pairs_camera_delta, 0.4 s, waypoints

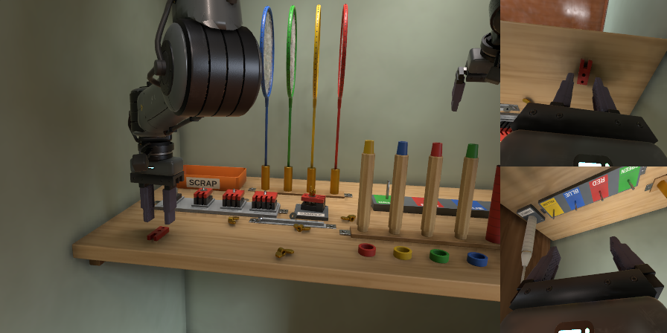R 498 -133 823, 18 68 71, -94 -10 33, 94. L -187 102 791, -1 98 22, -96 -7 27, 37. Base. Camera 318, 1 -97 -22

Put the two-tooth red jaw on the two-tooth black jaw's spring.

R: position x=+1 y=+0 z=+0 rotation rx=+0.0 ry=+0.0 rz=-0.1 | L: position x=-1 y=+26 z=+5 rotation rx=+0.1 ry=+0.0 rz=-0.1 | base forward=+0 left=+0 turn_left=+0.0
